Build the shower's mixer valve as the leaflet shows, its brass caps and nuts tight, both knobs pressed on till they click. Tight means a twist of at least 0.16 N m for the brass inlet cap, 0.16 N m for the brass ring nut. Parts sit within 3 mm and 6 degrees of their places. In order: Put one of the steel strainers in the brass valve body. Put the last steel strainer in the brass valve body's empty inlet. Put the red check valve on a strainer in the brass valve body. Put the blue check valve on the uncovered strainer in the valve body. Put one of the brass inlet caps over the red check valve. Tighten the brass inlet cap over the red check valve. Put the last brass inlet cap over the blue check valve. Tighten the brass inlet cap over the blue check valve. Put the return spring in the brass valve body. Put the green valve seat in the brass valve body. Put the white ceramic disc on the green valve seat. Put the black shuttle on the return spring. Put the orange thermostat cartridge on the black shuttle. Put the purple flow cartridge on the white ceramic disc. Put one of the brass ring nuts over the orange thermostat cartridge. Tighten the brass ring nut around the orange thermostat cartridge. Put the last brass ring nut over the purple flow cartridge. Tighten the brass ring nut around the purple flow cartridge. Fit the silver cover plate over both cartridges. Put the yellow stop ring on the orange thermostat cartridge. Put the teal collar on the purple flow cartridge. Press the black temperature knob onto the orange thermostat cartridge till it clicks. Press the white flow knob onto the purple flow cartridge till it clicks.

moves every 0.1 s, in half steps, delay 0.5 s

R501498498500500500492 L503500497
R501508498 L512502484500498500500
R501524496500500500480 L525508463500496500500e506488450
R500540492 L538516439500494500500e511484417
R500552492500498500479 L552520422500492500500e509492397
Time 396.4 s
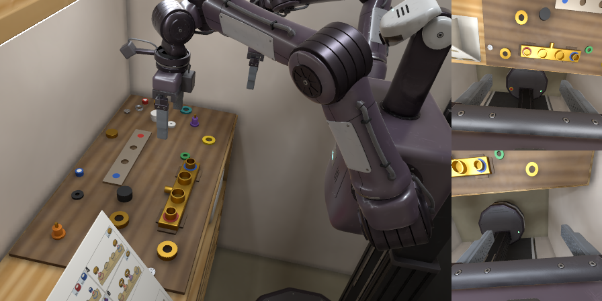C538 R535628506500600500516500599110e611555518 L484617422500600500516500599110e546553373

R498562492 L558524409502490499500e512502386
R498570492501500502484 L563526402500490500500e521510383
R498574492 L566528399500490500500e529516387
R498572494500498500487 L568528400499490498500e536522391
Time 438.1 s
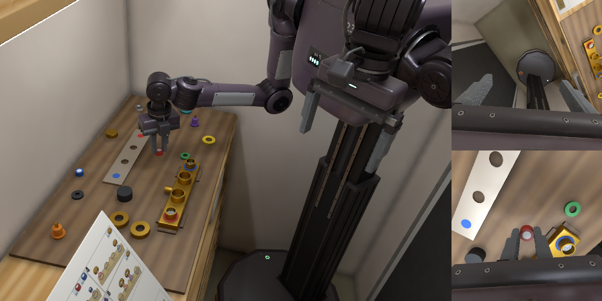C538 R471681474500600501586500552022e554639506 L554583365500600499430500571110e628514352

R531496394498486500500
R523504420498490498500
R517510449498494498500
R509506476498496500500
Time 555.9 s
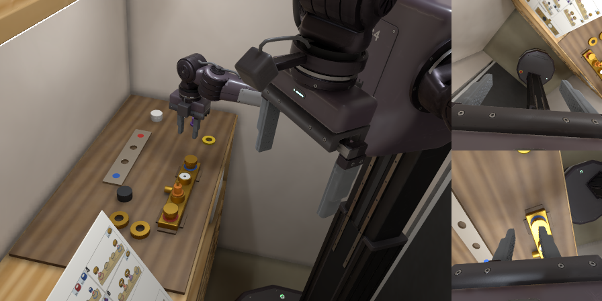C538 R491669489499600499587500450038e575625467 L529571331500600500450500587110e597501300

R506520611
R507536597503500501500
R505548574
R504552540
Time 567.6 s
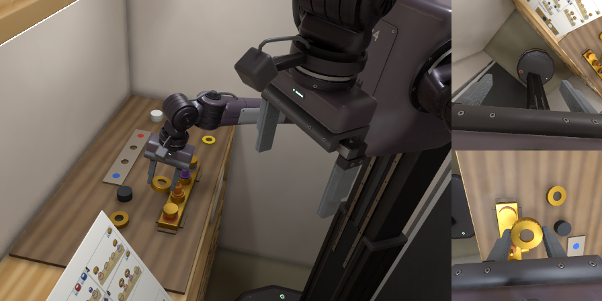C538 R482670431487599495401487496049e573626463 L529571331500600499450500587110e597501300

hold
hold
hold
hold
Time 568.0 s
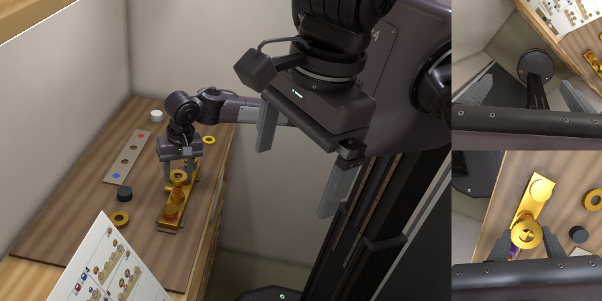C538 R489673439500600500407500463049e576625459 L529571331500600500450500587110e597501300

R500498500
hold
hold
R501502502
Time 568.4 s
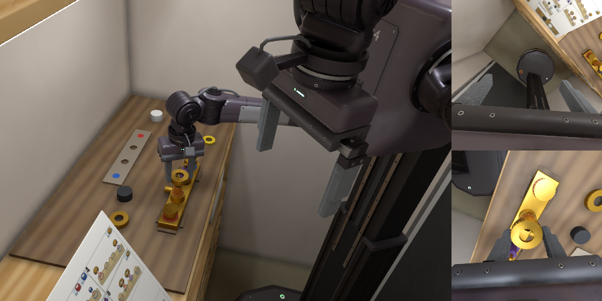C538 R489673439499600500407499463049e576625459 L529571331500600500450500587110e597501300

R501514502
R501526502
R501536502
R502538504
R502536504
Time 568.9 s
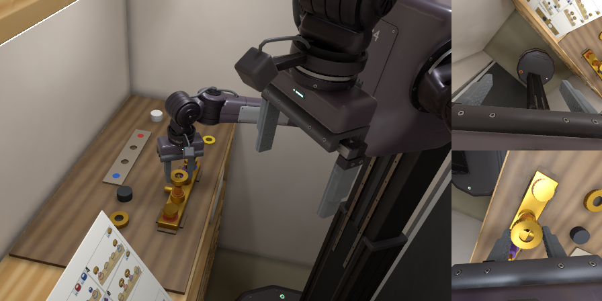C538 R489673439499600500407499463049e576625459 L529571331500600500450500587110e597501300

R501530502
R501520502
R501512502
hold
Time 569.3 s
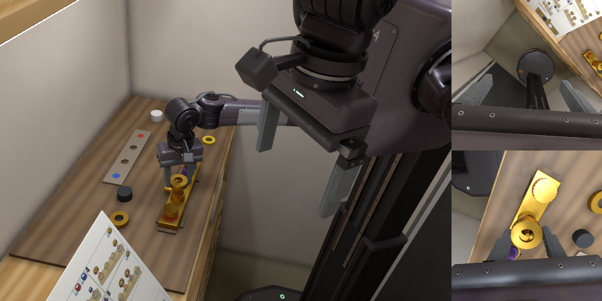C538 R489680439500600500407500463049e575626462 L529571331500600500450500587110e597501300

R502502499500500500500
hold
hold
R502502499500548500500
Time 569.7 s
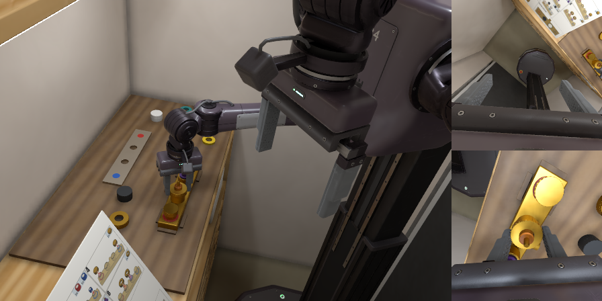C538 R488685439499600500407500463049e575626464 L529571331500600500450500587110e597501300

R503502501500598500500
R502502499500614500500
R502502499500616500500
R502502499498618501500
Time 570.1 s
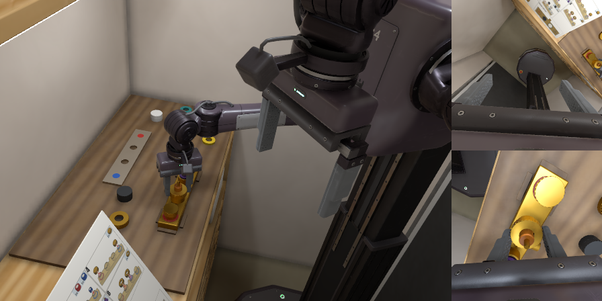C538 R489686439500600500407500463049e574626464 L529571331500600499450500587110e597501300

R502502499498616501500
R502502499500616500500
R501502497500616500500
R499502498498616501500
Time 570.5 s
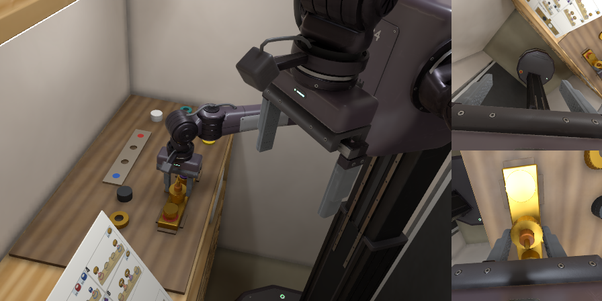C538 R489686439500600500405500530049e575626466 L529571331500600500450500587110e597501300

R499502498498618501500
R499502498498616501500
R499502498498616501500
R499502498500616500500
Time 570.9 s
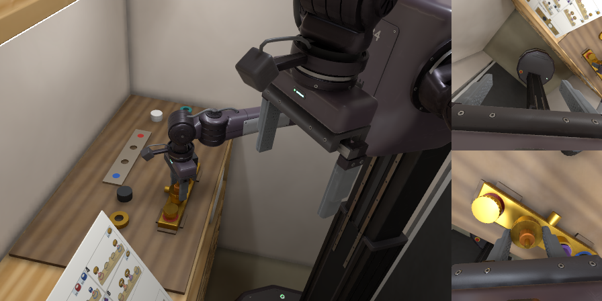C538 R489686439500600500463500593049e575626467 L529571331500600500450500587110e597501300

R498502501500616500500
R498502501500618500500e468504486
R498502501500618500500
R498502501500616500500e485502489
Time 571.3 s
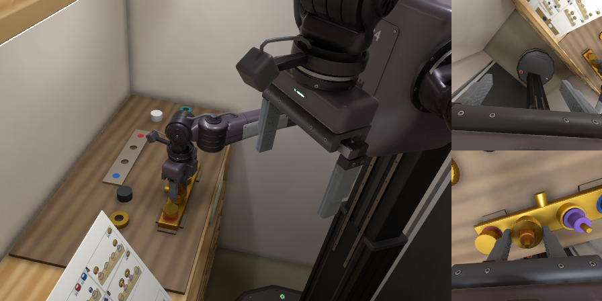C538 R489686439500600500548500588049e572626467 L529571331500600500450500587110e597501300

R498502501500616500500e499502494
R499502503500616500500e499502494
R501502502500616500500e498502494
R501502502500616500500e498500494
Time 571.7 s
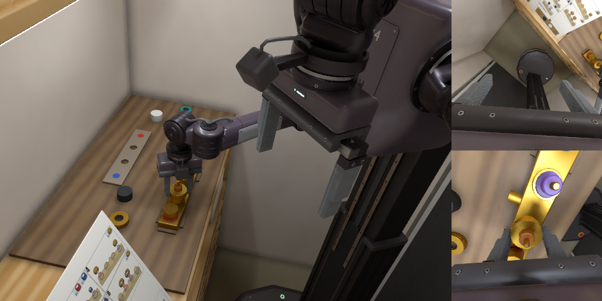C538 R489686438500600500600500508049e565627466 L529571331500600500450500587110e597501300

R501502502500618500500e499500494
R501502502500618500500e499500494
R501502502500608500510
R501502502500566500507e496500495
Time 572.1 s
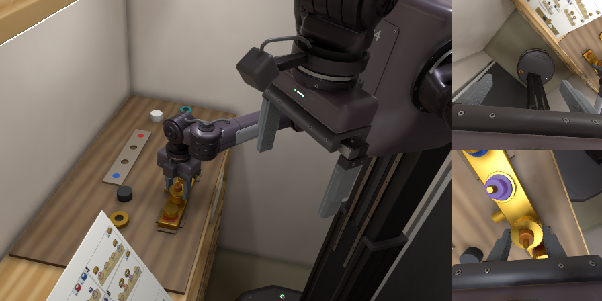C538 R488686439500600500570500428049e564627465 L529571331500600500450500587110e597501300

R503502501500524500500
hold
hold
hold
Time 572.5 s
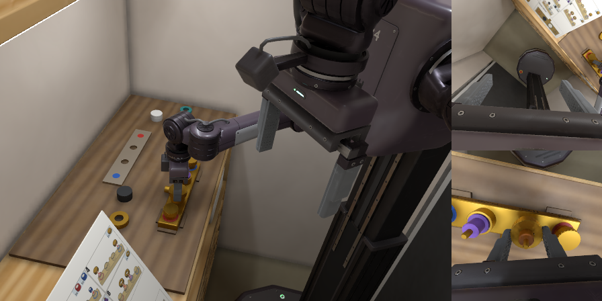C538 R488686439500600500501500400049e564627465 L529571331500600499450500587110e597501300

hold
hold
hold
hold
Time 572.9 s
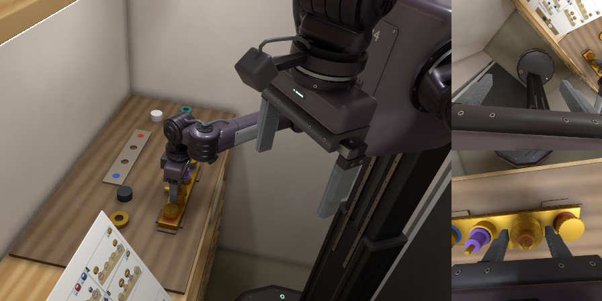C538 R488687439500600500481500402056e564627465 L529571331500600500450500587110e597501300

hold
hold
R503498503500454500500
R503498503500406500500
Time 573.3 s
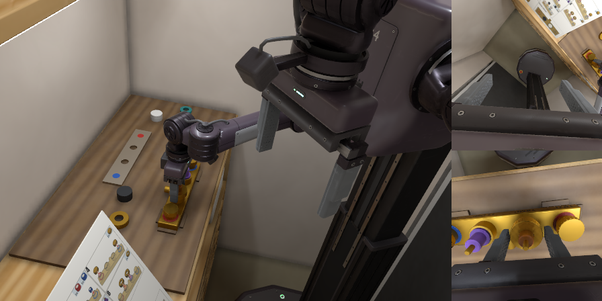C538 R488687439500600500481500402056e564627465 L529571331500600499450500587110e597501300

R503498503500390500500
R503498501498388501500
R503498501498388501500
R503500501500390500500
R503500501500390500500
R501498502498390501500
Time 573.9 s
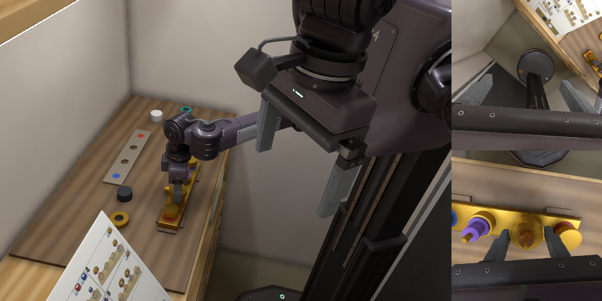C538 R489687439500600500526500404056e567627467 L529571331500600500450500587110e597501300

R501498502498390501500
R503500501500390500500
R501500502500388500500
R501498502498388501500
